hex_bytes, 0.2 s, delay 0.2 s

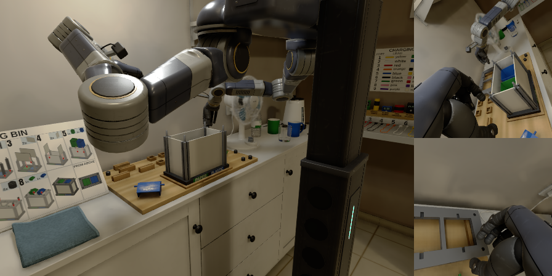R -7 284 1237, -9 100 4, -17 -5 98, 30, tips 15 25 124, 21 69 126, 4 70 125, -12 70 121, -28 72 110. L -203 94 730, 14 95 28, -43 32 -84, 25, tips 15 -19 124, 15 -74 125, 6 -43 74, -10 -40 66, -21 -39 59. Base. Camera 449, -1 27 96, 100 2 0

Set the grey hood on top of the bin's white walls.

8C38718CA81B7BB9E4B09800800800800800800800800800800800800800800800800800800800800800BE7800800800800800800800800800800800800800800800800800800
